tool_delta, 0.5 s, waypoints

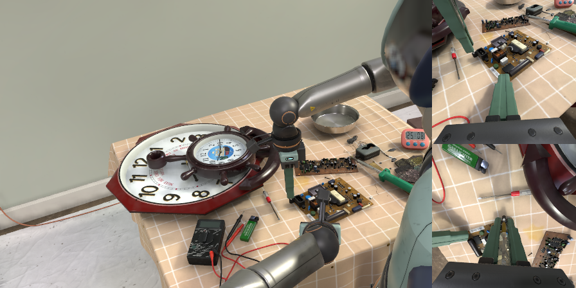R 92 683 814, 1 100 0, 0 0 100, 12. L 147 711 718, 17 56 81, 98 0 -20, 0. Camera 1247, -8 53 84, 99 14 0

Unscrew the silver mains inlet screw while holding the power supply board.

R498500504499500399488 L493499503500499500500
